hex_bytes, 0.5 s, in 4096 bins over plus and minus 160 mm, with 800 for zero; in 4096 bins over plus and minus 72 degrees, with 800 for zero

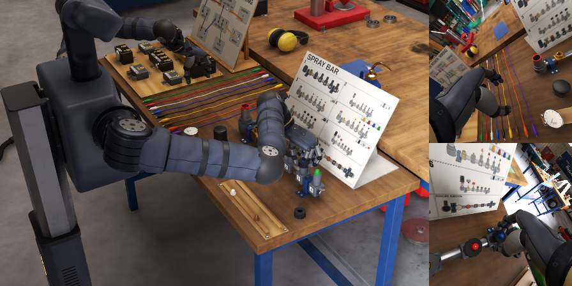R 219 1035 1455, 0 100 0, 95 0 -31, 25, tips 12 26 124, 24 65 125, 7 67 125, -10 43 56, -22 42 51. L -103 923 1824, 0 100 0, -80 0 -61, 60, tips 15 -9 124, 24 -84 125, 6 -85 126, -10 -40 66, -21 -39 60. Base. Camera 1985, -3 55 84, 100 5 0

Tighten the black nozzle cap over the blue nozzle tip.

8048037FE800806955E8F8137FC7F67FD7F37FE7F37F27F88008008008008008008008008008008008005FB800800800800800800800800800800800800800800800800800800
